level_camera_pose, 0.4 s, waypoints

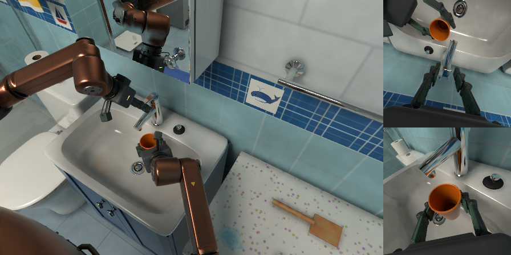R -167 812 548, -33 58 75, 92 0 40, 62. L -185 652 604, 27 86 44, -85 0 53, 42. Camera 857, -1 79 61, 100 1 0
R458703387467558575592500540062 L454663401527586544415500553042

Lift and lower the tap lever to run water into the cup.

R449703396462557573589500546054 L454664401527586543415500552013
